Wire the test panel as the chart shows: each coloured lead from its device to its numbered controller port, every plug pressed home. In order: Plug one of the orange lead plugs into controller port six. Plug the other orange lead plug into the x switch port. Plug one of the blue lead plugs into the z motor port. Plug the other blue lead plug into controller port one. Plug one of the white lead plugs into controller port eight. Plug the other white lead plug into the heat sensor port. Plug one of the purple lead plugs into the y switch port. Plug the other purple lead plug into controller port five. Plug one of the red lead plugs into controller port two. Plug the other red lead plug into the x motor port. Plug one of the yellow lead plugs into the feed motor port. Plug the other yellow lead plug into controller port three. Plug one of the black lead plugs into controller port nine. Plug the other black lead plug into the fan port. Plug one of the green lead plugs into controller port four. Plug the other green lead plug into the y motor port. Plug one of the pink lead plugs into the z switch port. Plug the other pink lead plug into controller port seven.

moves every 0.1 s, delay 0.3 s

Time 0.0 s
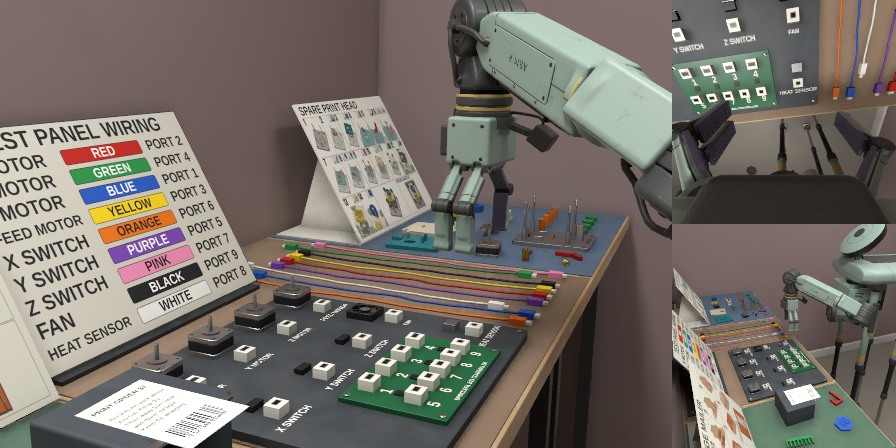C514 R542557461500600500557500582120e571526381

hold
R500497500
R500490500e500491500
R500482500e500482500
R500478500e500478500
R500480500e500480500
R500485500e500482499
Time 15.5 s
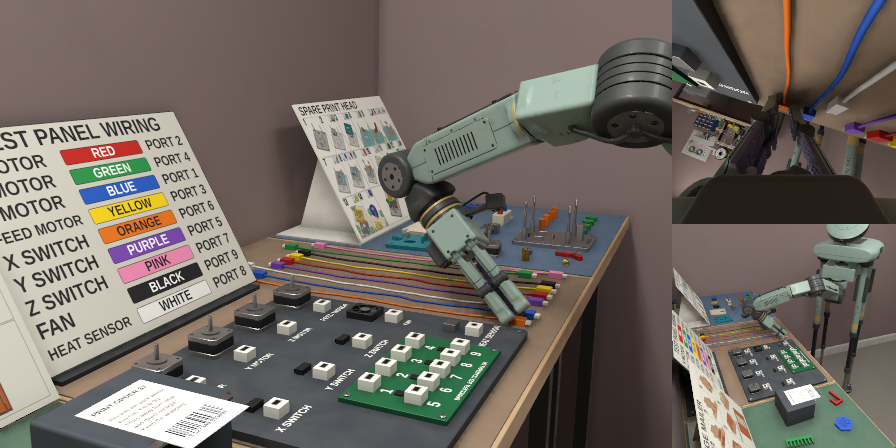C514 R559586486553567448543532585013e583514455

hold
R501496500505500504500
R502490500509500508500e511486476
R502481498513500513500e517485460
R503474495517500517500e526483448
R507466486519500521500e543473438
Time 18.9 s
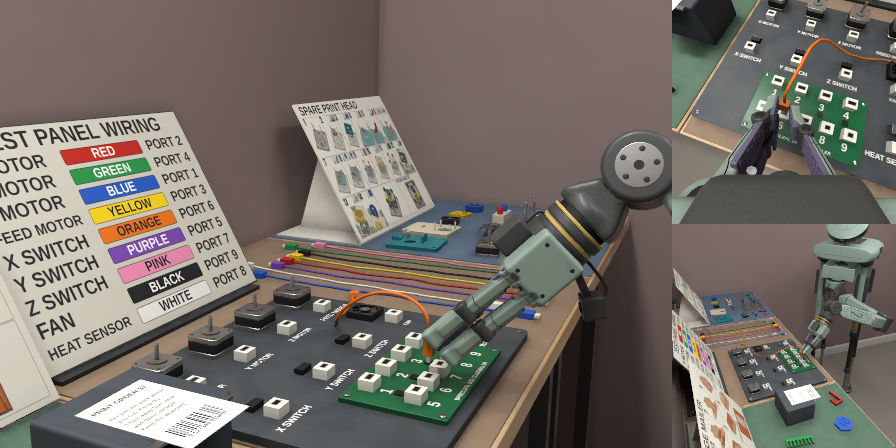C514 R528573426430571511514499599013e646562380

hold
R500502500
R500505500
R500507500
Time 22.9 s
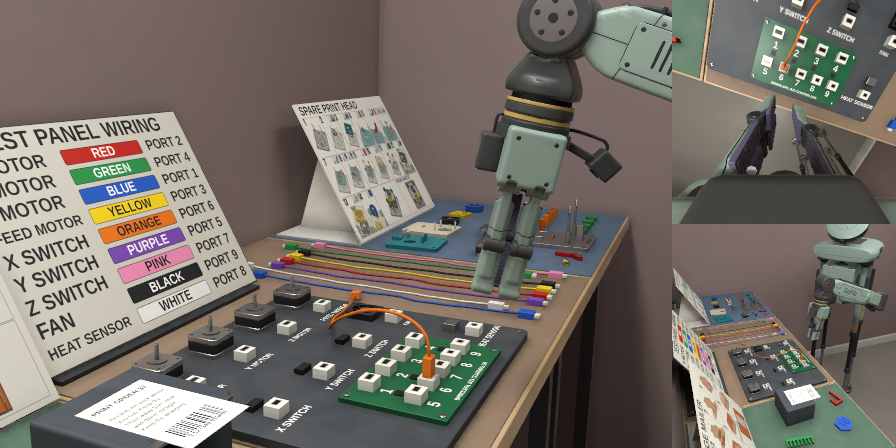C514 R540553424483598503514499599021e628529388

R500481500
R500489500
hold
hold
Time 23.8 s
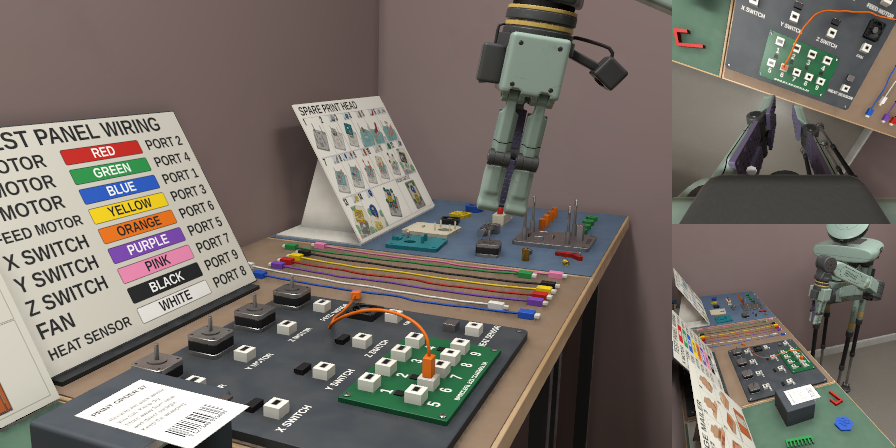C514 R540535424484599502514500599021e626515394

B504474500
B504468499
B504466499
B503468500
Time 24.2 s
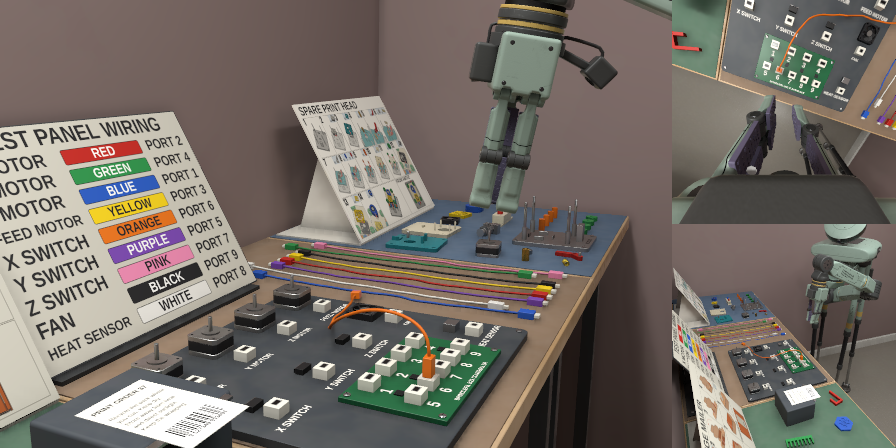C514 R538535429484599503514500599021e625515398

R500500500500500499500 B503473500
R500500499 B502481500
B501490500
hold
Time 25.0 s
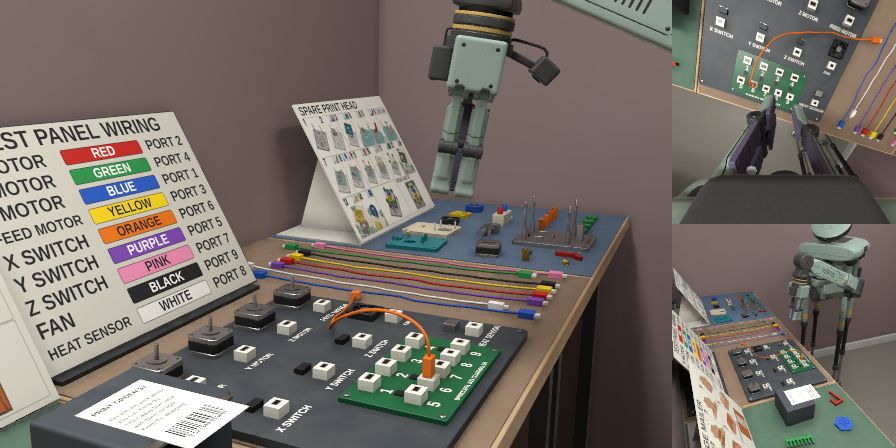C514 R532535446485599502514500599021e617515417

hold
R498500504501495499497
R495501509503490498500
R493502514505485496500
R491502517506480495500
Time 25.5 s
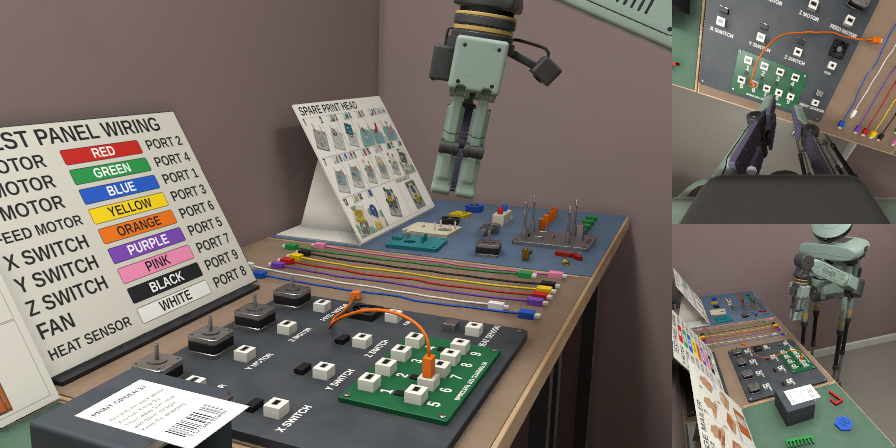C514 R532535446485599503513499599021e617515417

R488503522506475493500e482494515
R485503526507471492500e478493519
R484503529507470491500e476496521
R484504530507470490500e475498522
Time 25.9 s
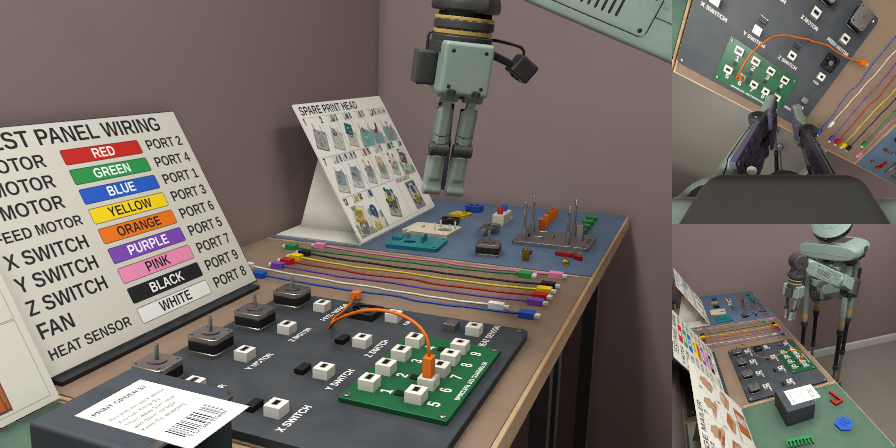C514 R528536453490599507486492599018e612514420

R483504531507470489500e474500524
R482504533507470488500e473501527
R481505536507470486500e472504531
R479506539507471485500e470506535
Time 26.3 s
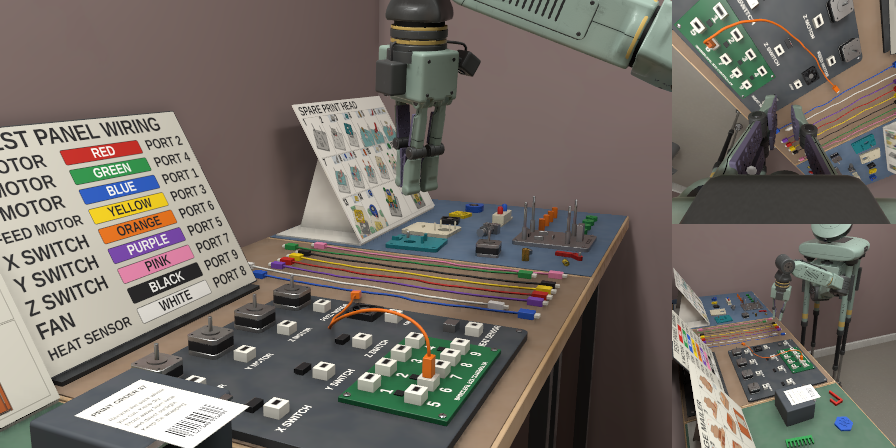C514 R521538466500599515443488581018e602512429

R476510544508473484500
R476515546508475483500
R478527544509479482500
R481539538510484484500
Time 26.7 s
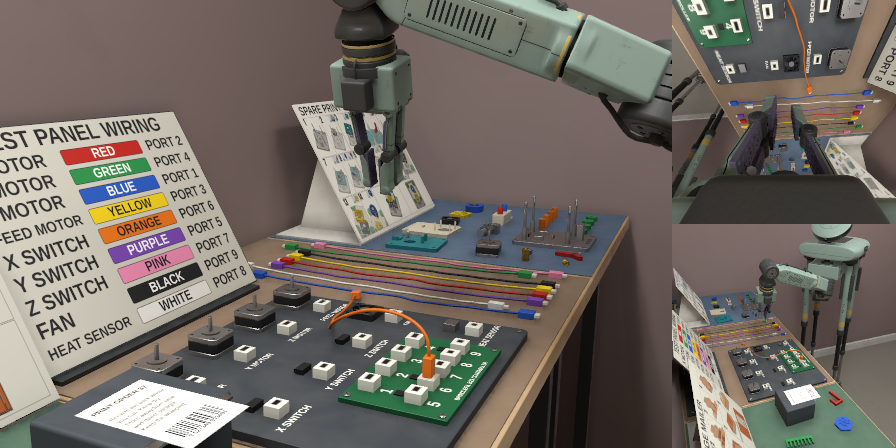C514 R512540482513595529412498547018e589513443

R487548526511488486500
R493551516512491487500
R497547508511493489500e493534498
R499540504510496492500e496528497
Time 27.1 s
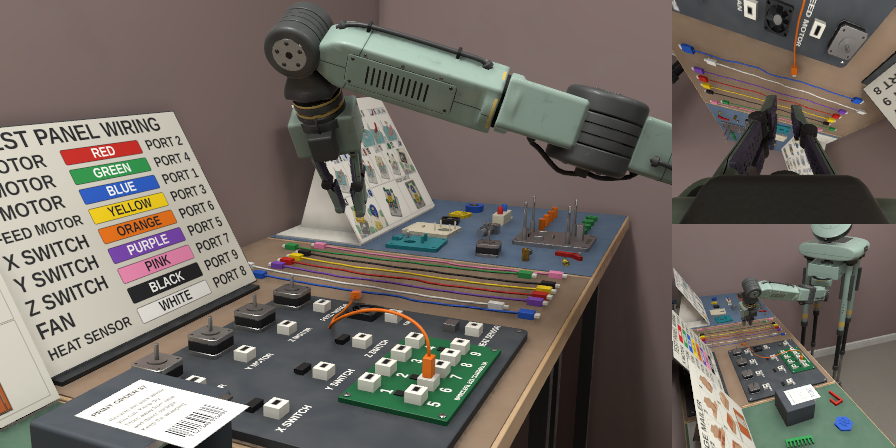C514 R503554500526584547404518521018e575524462

R500528501507498496500
R500519501505499498500
R500512501503500499500
R500506500502500499500
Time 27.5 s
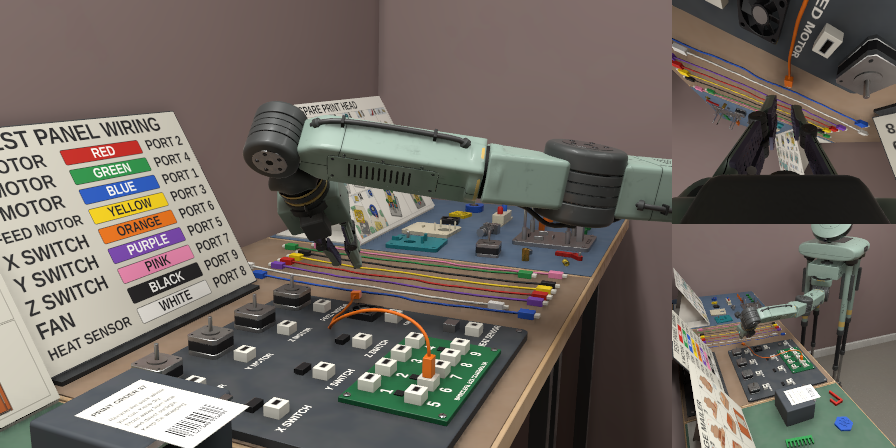C514 R502573504534571562406530517018e572539463

R500503500
hold
hold
hold
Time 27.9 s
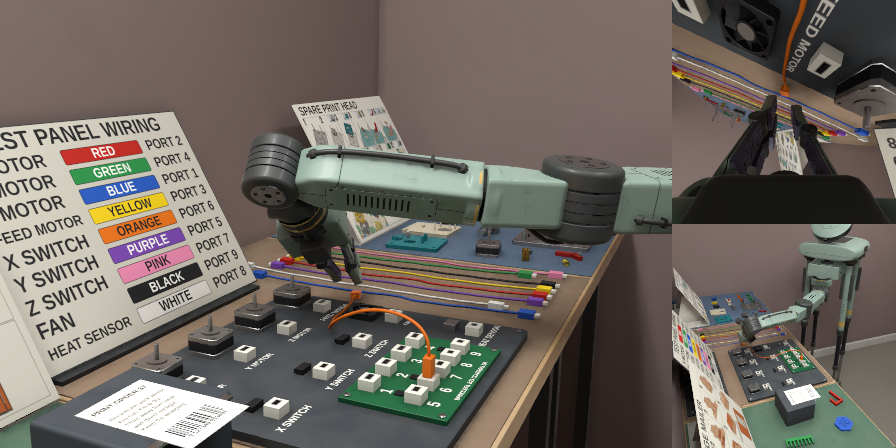C514 R502578504535567566407531517018e571544463

hold
R501502502
R503506504
R506511507
R507514508
R505513506
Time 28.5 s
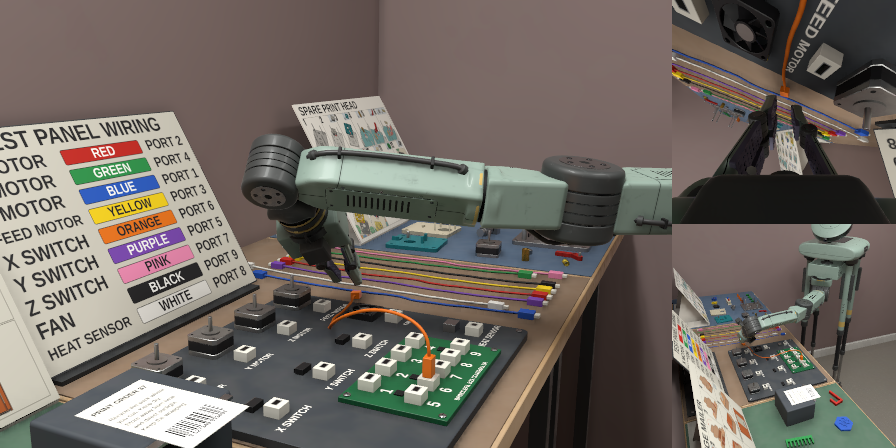C514 R502578505534567565407531517018e571545462

R502510503
R501507503
R500505503
hold
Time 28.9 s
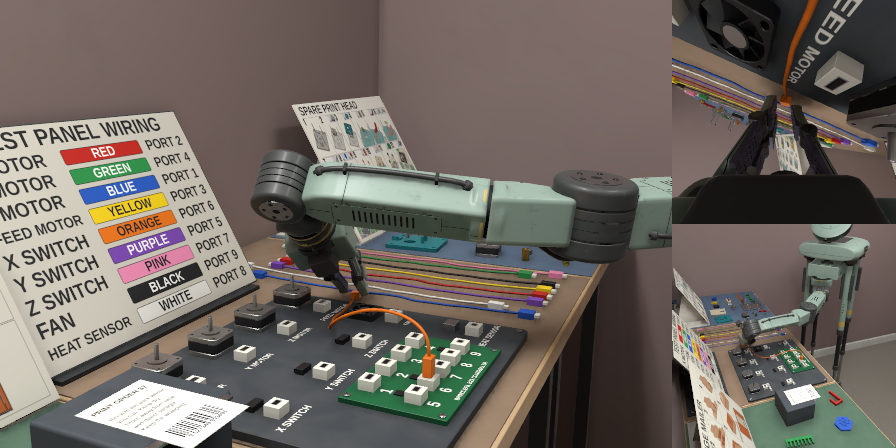C514 R505583507535567565407531517018e573549456

R500501500
hold
R500500500500500500488
hold
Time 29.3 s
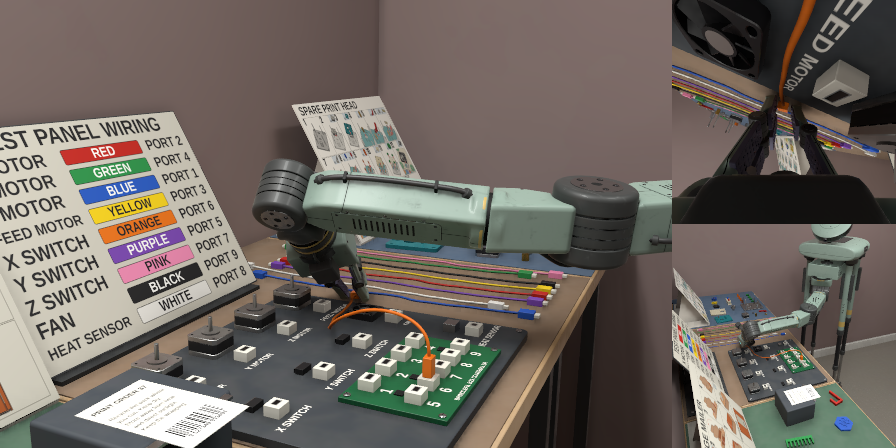C514 R505586509535567565407531517018e573550456

R500501500
hold
hold
hold
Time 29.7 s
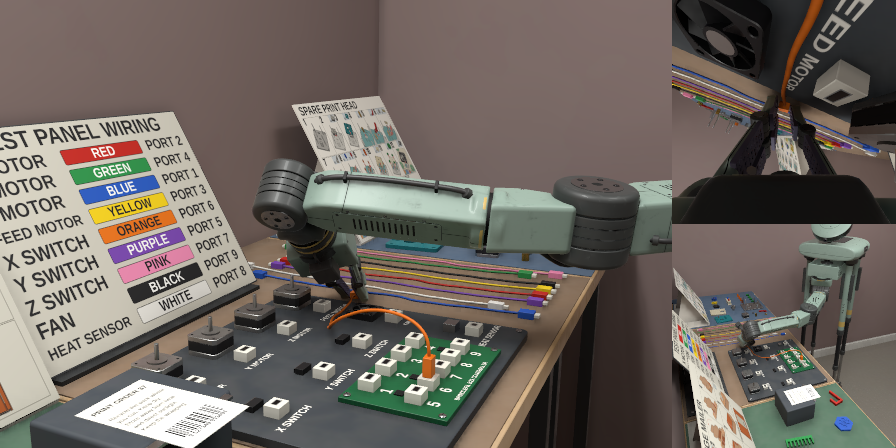C514 R505586509535567566407531518014e573550456

hold
R499501500
hold
hold
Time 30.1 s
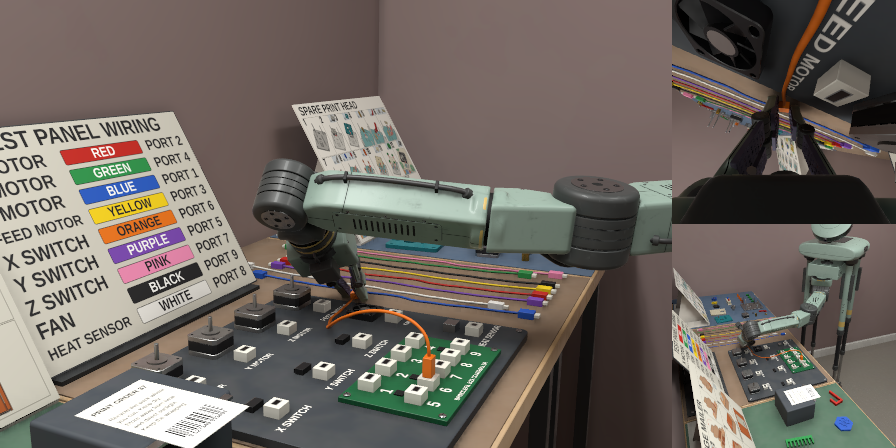C514 R505586509535567566407531518013e573550456

R500491500497500502500
R500480500494500504500e503480494
R500467496491500506500e504470494
R499459490489500508500e505466495
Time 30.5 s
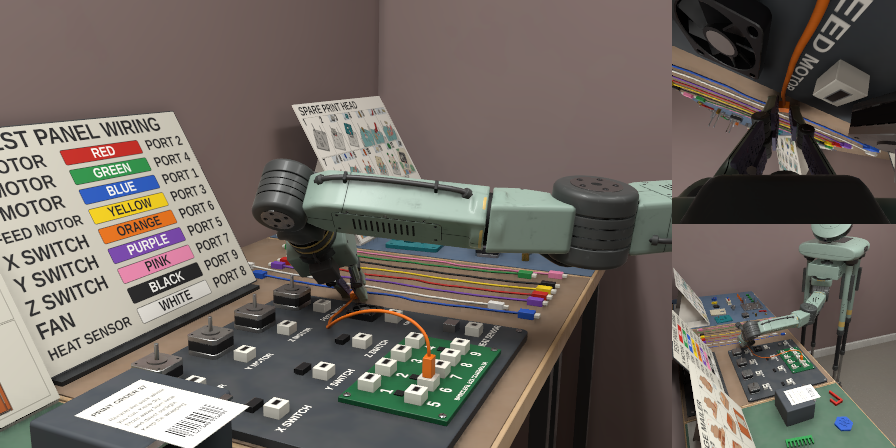C514 R505585509535567565407531517013e573550456

R497453479489503513500e509462492
R495451468490506518500e515460487
R495450463491511524500
R495454463491515527500
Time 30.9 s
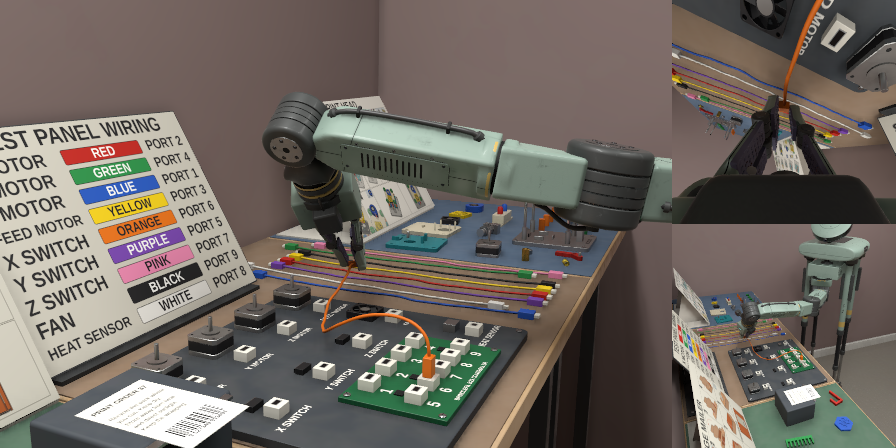C514 R505570506527580554404523514013e575539454

R495461462491518527500
R494468460492520527500
R494478459492521525500e524488474
R493486458491521524500
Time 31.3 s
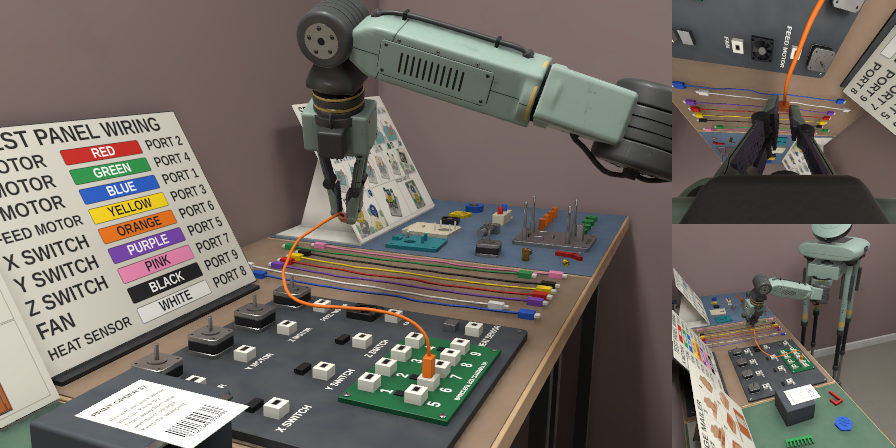C514 R502549489502592539406489531013e583523446

R493492457489522524500
R493497456488522524500
R493500455487523523500e526509471
R493501455487523521500e524510475
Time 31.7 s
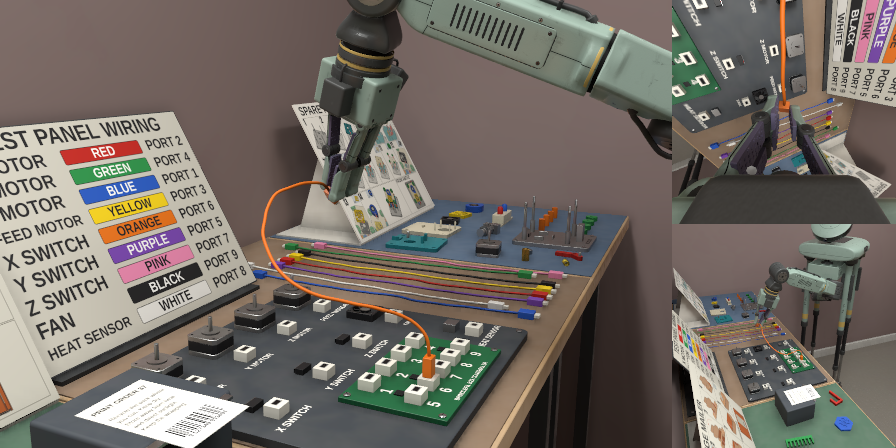C514 R500540471478593530430463561013e594517435

R492501452485523521500e522514477
R491501450484522520500e519516480
R490501446482522519500e516517483
R489502443482522517500e510517488
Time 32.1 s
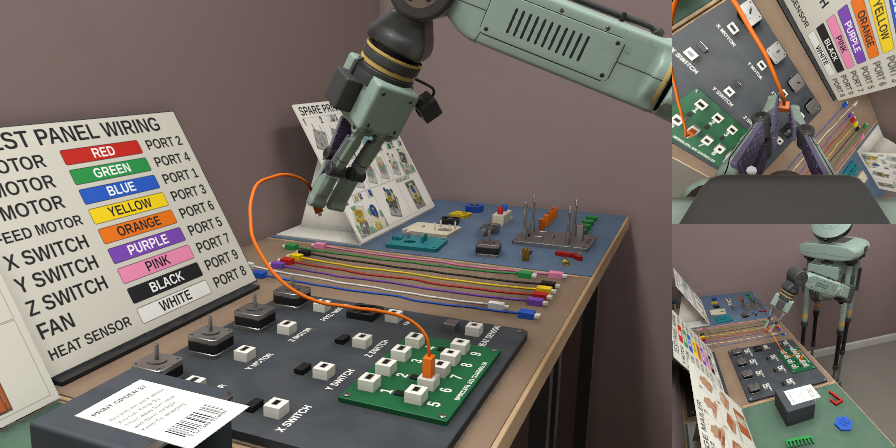C514 R496540451456587524470461587013e604521422

R489511441483520513500e505518492
R489522446486516508500e498518497
R492540462487515506500e501525494
R496552483489513504500e504531492
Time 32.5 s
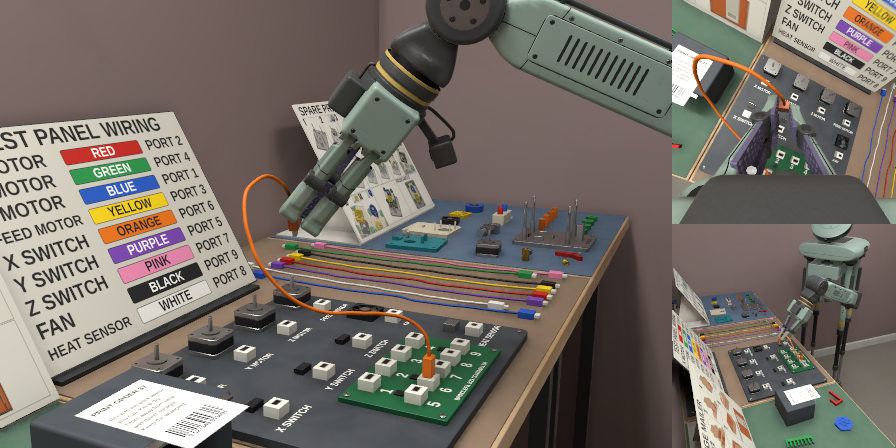C514 R492541427441578520510482598013e611528415

R498553494492508502500e507530492
R499544499496504501500e506524494
R500531501e505516496
R500522500500501500500
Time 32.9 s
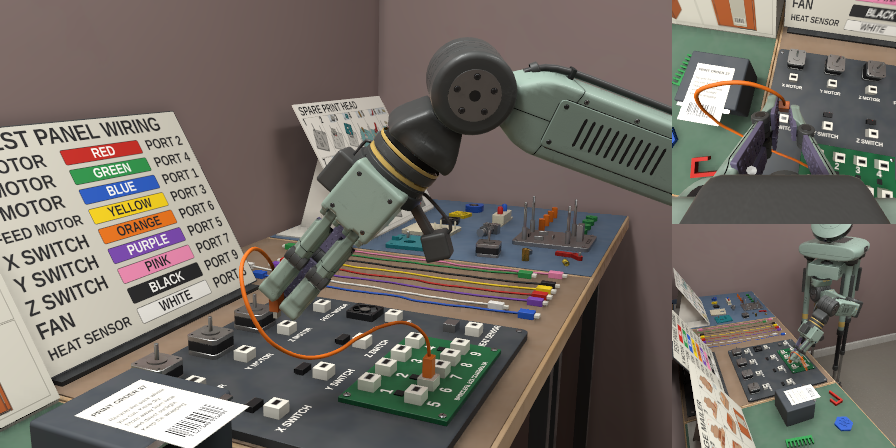C514 R489560413439577519531502595013e611539413

R500514500
R500508501
R501503501
hold
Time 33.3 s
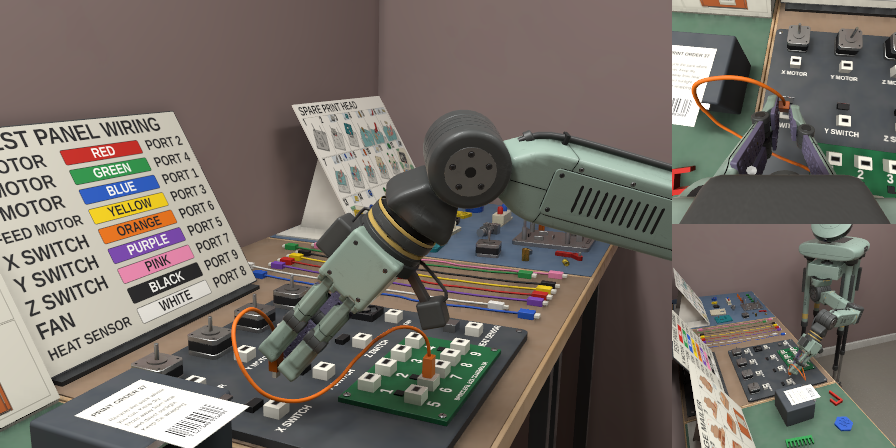C514 R489572412439577519534504594013e613548411

hold
hold
hold
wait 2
R499504500501502500500
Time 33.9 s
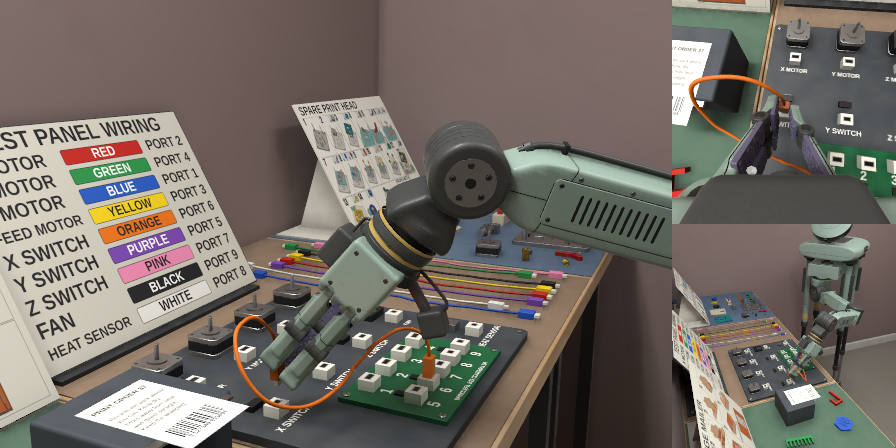C514 R489574413439577519534504594013e614549410

R498508500501504500500
R498509500501504500500
R500507499501503500500
R500505499
R500505500
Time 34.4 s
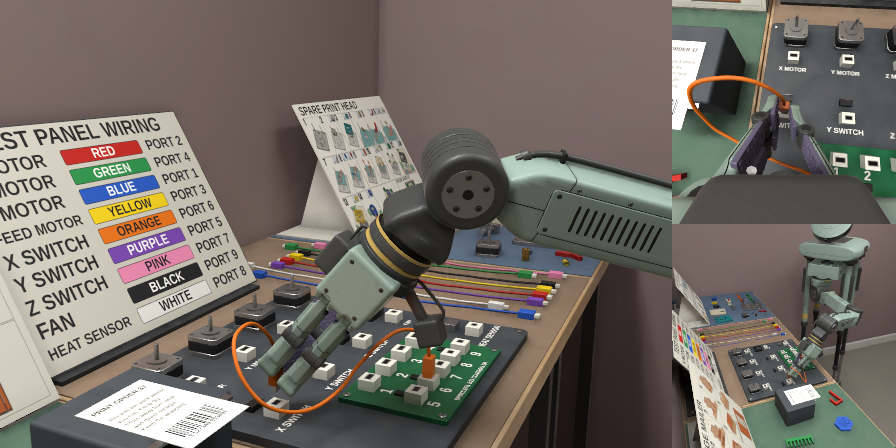C514 R488576413440577522537503593013e613550411

R500505500
R500506500
R500507500
R499509500
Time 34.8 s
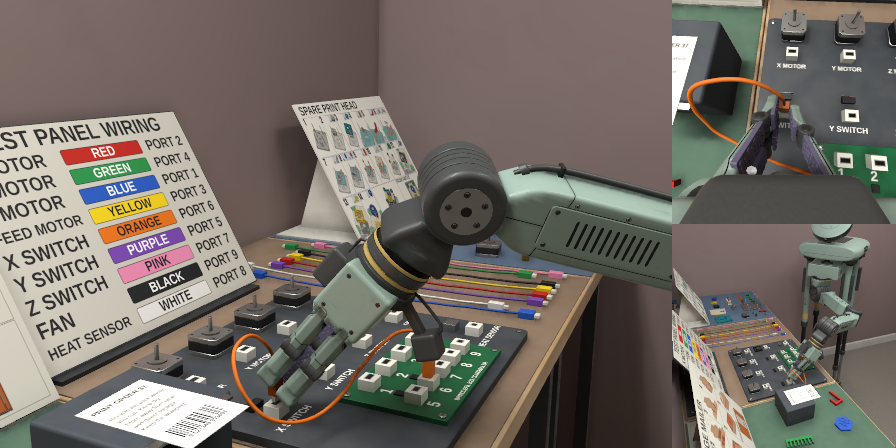C514 R488578413440576524539502592013e612552411

R499511500
R498512501
R498511501
R498512501499500499500
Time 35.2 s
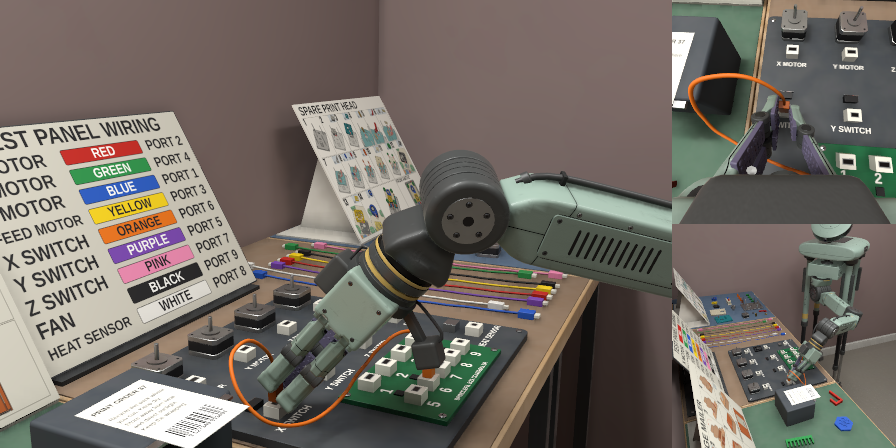C514 R488580413439576524539502592012e613554411

hold
hold
R498509500
R499505500e498496501
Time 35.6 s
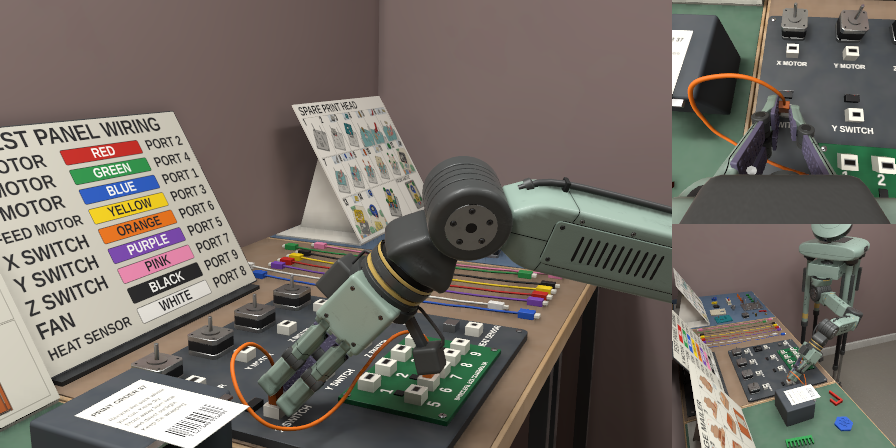C514 R489580413438575524539503592012e613555411

R499503500e497495501
R500501500e498494500
Re499496500
hold
hold
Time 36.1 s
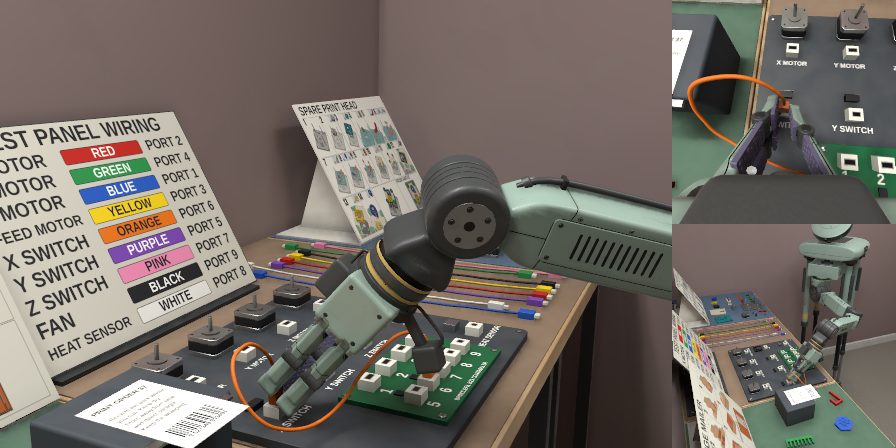C514 R488580413439576524539502592012e613554411

R500501500
R500501500500500499510
R500501500500500499508
hold
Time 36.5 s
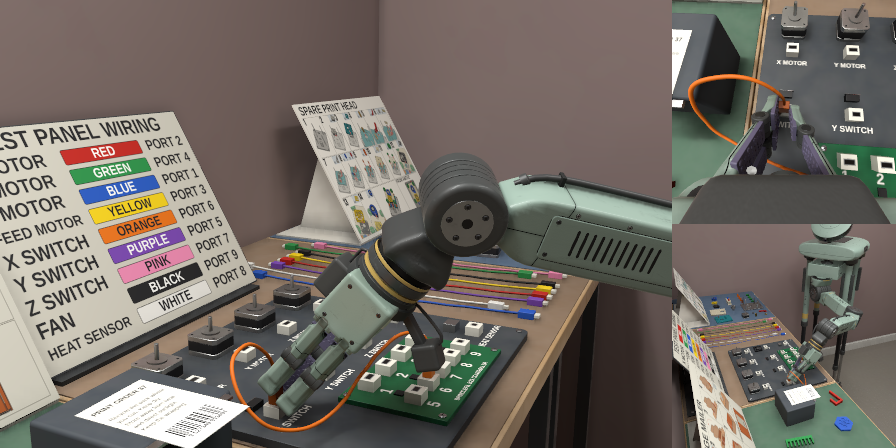C514 R488580413440576524539503592012e613553411

hold
R501498500
R504493498498500495500
R509485496496500490500
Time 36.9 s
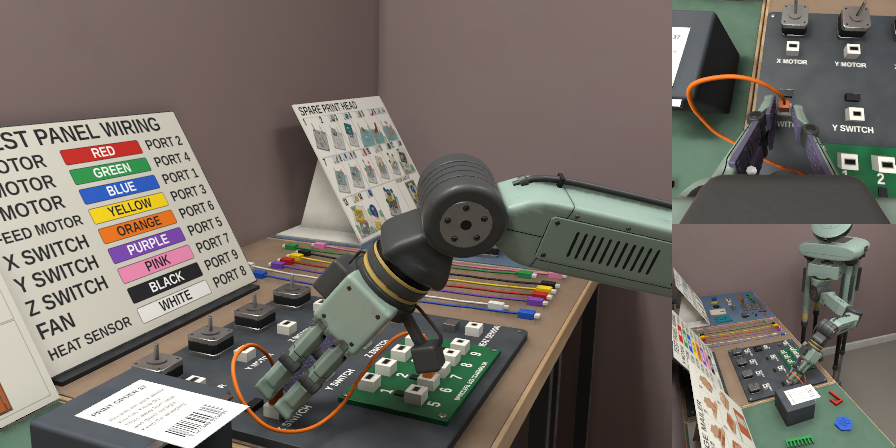C514 R488581413440577524539502592021e613553411

R516474494493500483500
R521465492491500479500
R519451493492501482500
R515442495494503488500
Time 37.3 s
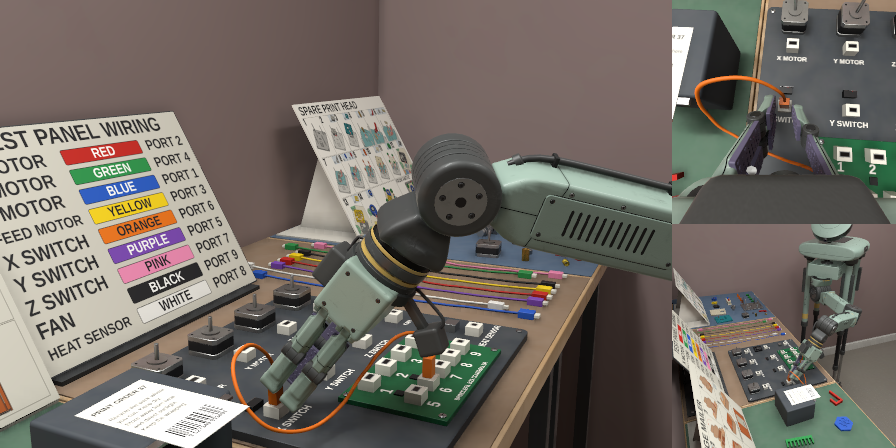C514 R490577412446581521539502592021e611548412

R507439503495507494500e478457533
R500443515495512498500e479461535
R493464536494516500500
R489486555494520502500
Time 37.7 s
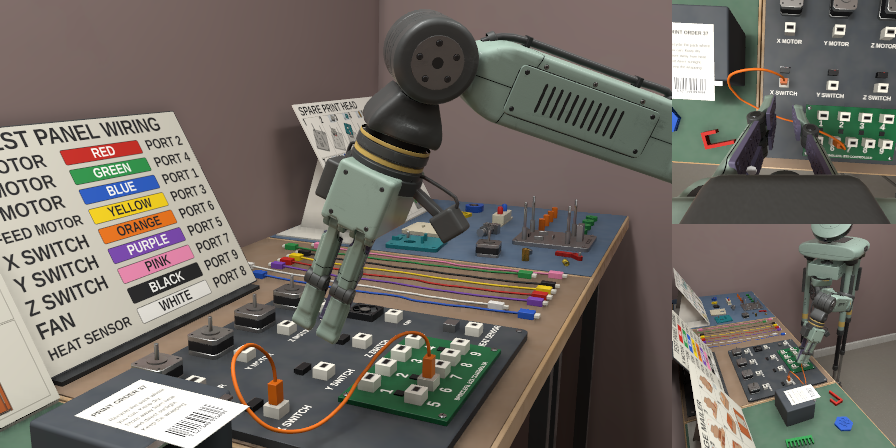C514 R498557409468594513542502591021e601529422

R487502562494525503500
R488506561493528504500e494504503
R489508560492531505500e494504504
R489507558492534506500e492505507
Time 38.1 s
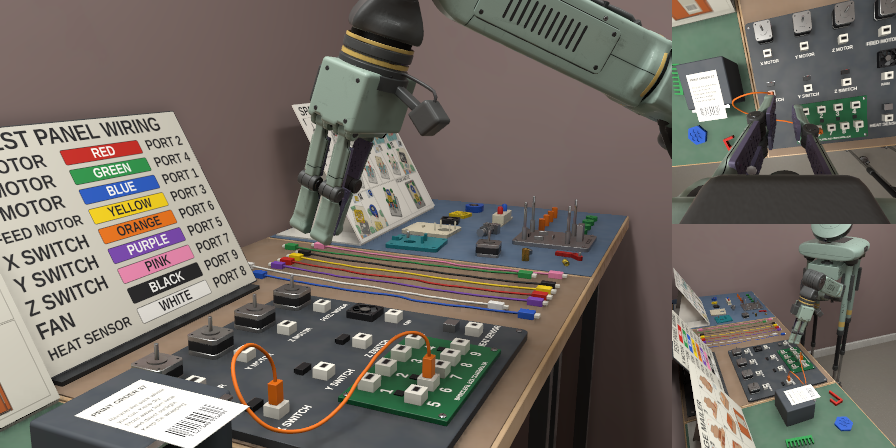C514 R496541424471595512562509578021e595519432

R490507552493534506500e490506509
R491506549493533507500e489506509
R491506549492533508500e488506510
R491506546492532508500e489506511
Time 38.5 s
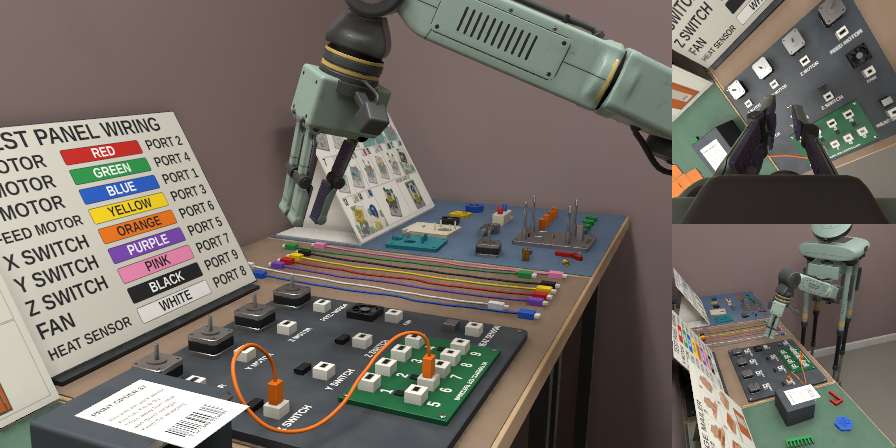C514 R491544450470594514589522540021e592521434

R491506545492533508500e488506513
R492505544492532508500e490507513
R492505546492533510500e489506513
R491506545492532510500e490507514
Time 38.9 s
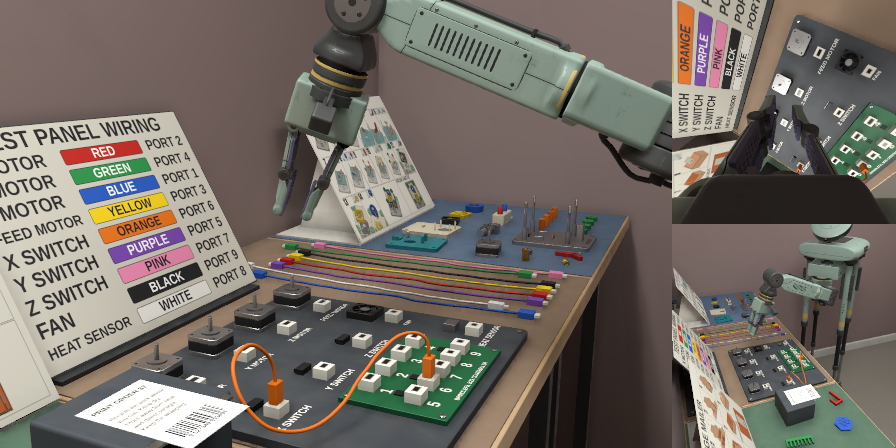C514 R487546471468593518593534489021e587524439

R491506545492532511500e489506515
R491506546492532512500e488508516
R492506548492531513500e489507516
R491508549492531514500e489508517
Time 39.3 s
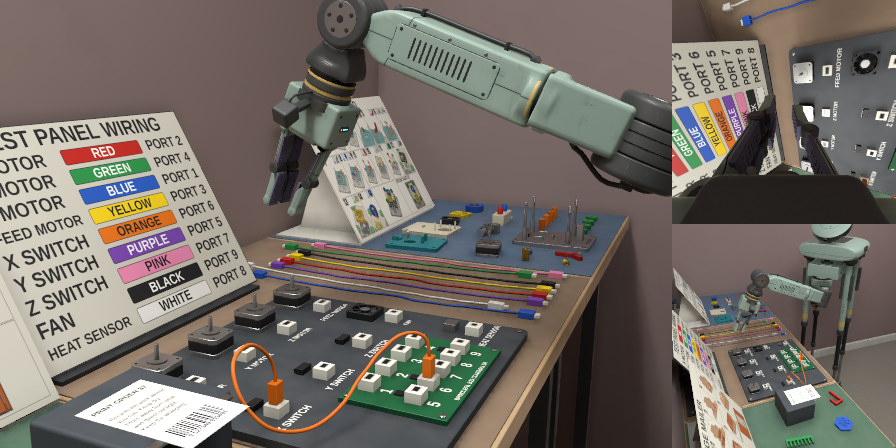C514 R483549491466591523571541442021e582526445

R490514549492530515500e488512517
R488522550492529517500e490517514
R489533541495525520500
R490540531500521524500
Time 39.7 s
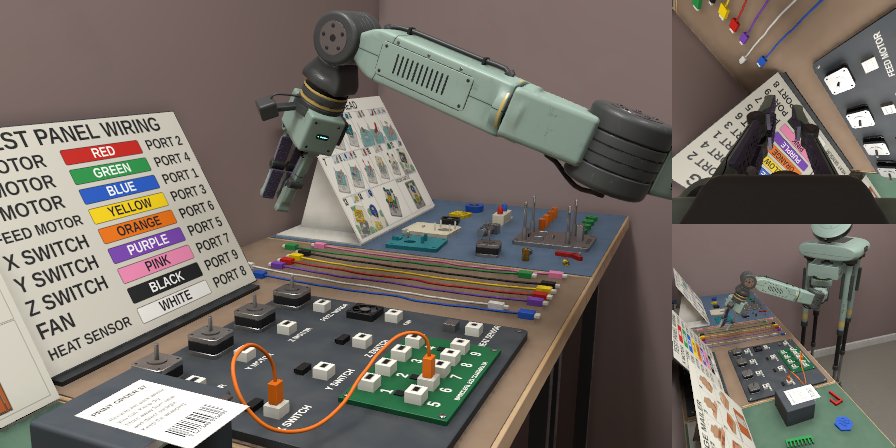C514 R480552512461587529527541413021e577529453

R493538516504515524500
R496531508505510522500
R498523503505507517500
R499516500504504512500e510524485
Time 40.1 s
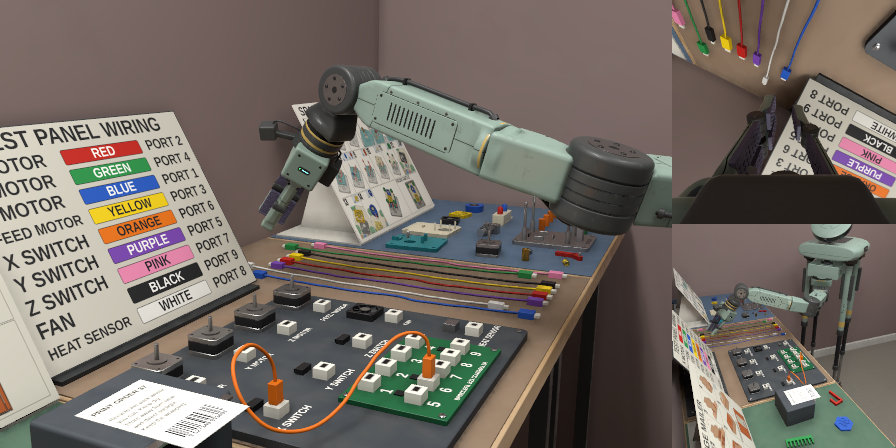C514 R475565531449577540480534408021e575542453

R500510499502502508500e507513490
R500506500501501504500e504508495
Re502505498
hold
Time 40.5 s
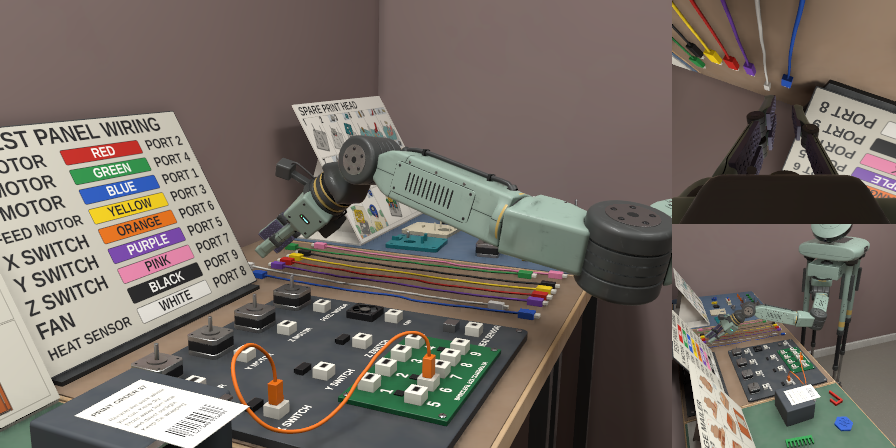C514 R473576533437559550461532414021e580557444

hold
hold
hold
R499503502500501500500
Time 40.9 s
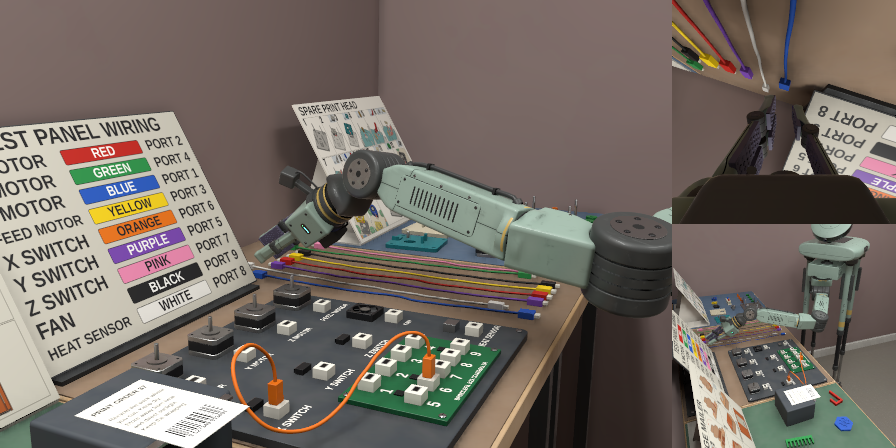C514 R473578533435556552459531414021e580559443

R497506505
R495512508500501500500
R494516509500501500500
R496514507
R498510503
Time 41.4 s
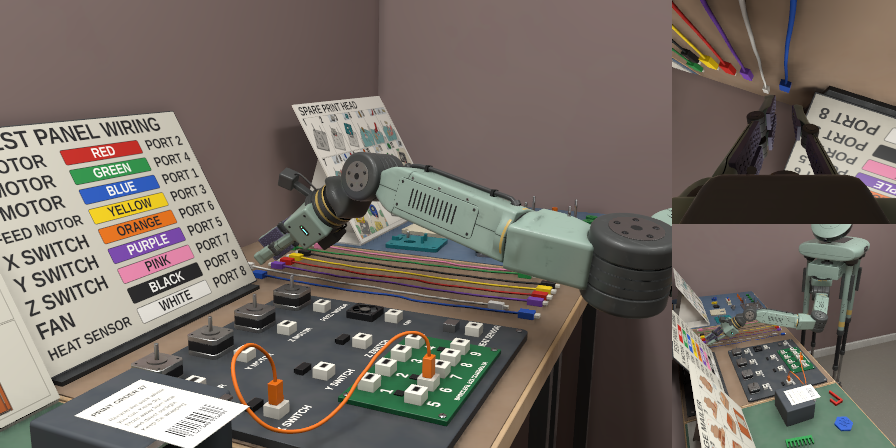C514 R473579534436556552458531415021e580560444

R497507501
R496505501
R498503501
hold
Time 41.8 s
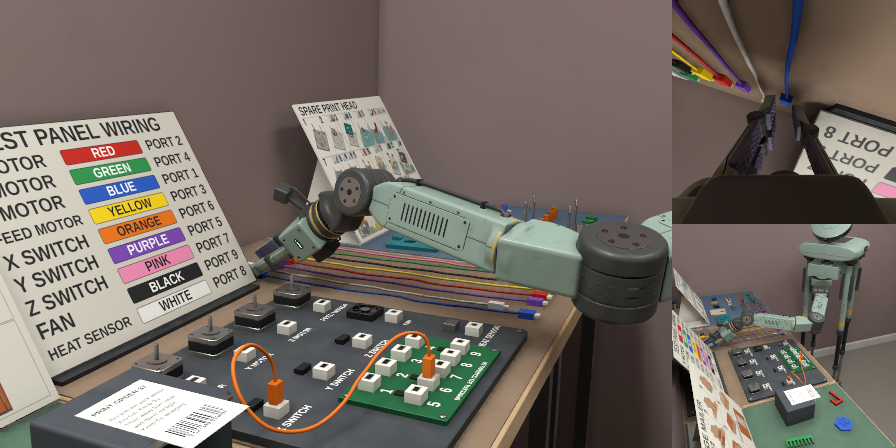C514 R471585537436556553457531415021e579563447

R501501500500500500487
hold
hold
hold
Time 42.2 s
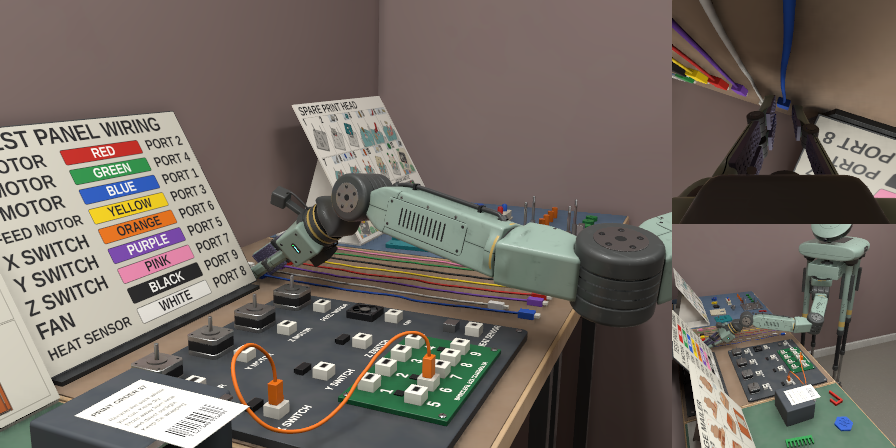C514 R470586537436556553457531415021e578563448

hold
hold
hold
hold
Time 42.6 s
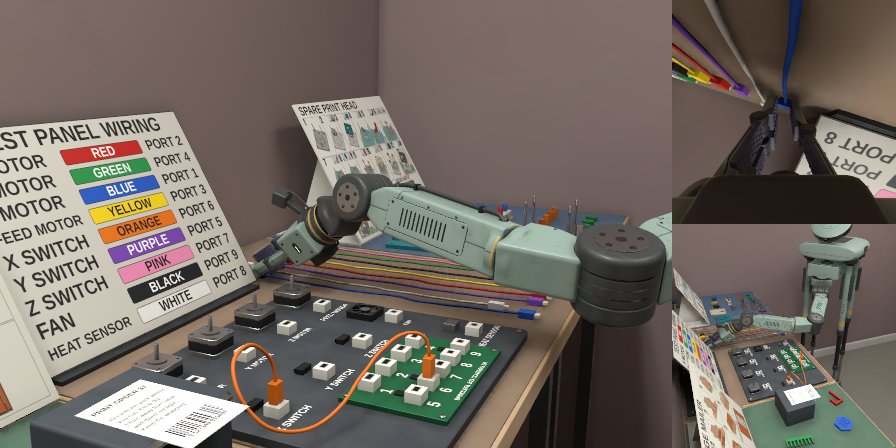C514 R470586538436555553457531415016e578563448

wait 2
R496493500497500497500
R494482501494500493500
R494467500493500491500e487460519
R496458495493497490500
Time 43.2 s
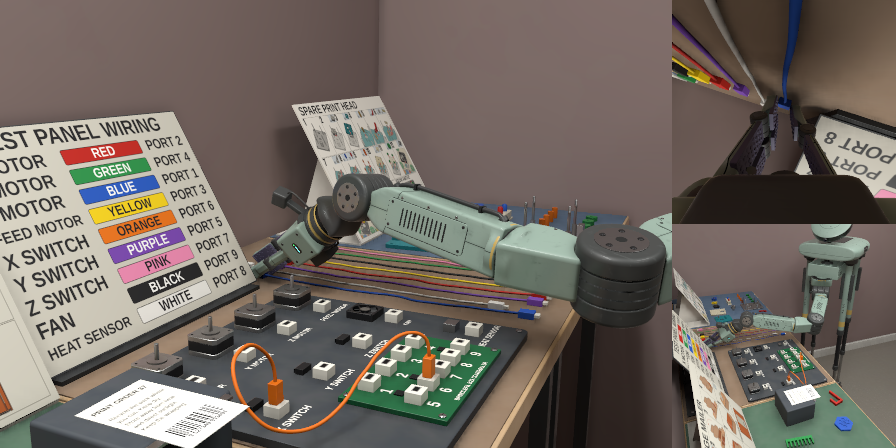C514 R470586538436555553457531415015e579564447

R502454482499489487500
R509456473505480484500
R510461470509474483500
R509469476512472484500e506473495
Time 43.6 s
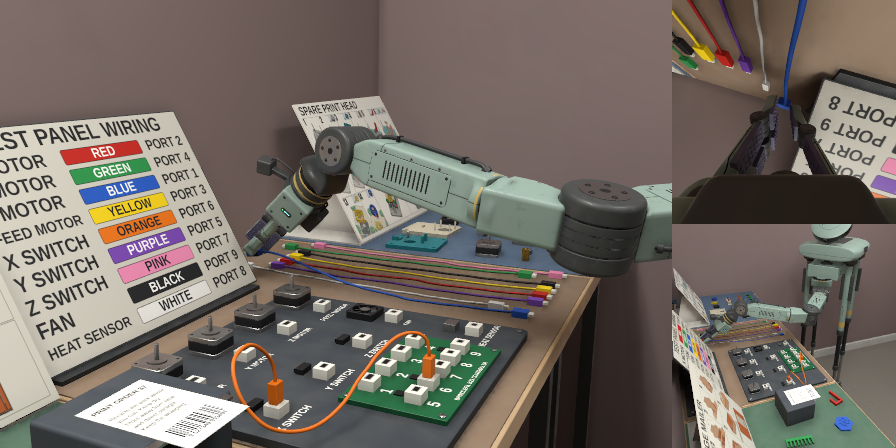C514 R468573536443568546462528412015e574549455

R508476480513471486500
R507478480513471488500
R506481481514470489500
R506482480514469489500
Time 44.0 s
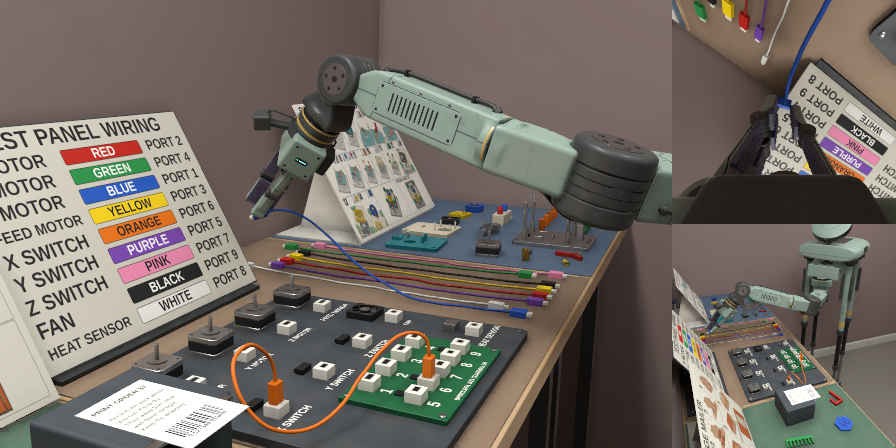C514 R472556525446576536504544410015e576536453

R507485480514470490500e506487494
R507486479515470491500e508488491
R507488479516469492500e508490490
R507491478516469492500e508493490
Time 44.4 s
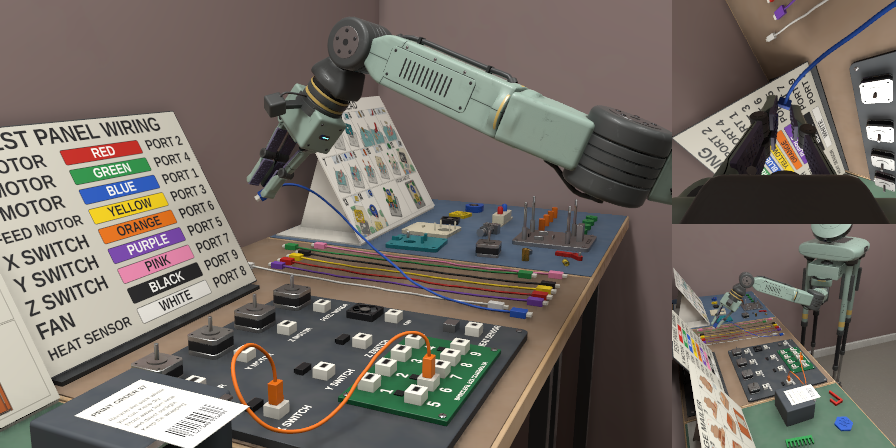C514 R475547517445579527549556433015e578530451

R507493478515470493500e507496490
R506494476516469493500e508497489
R506497476516470494500e510496487
R507498474517469495500
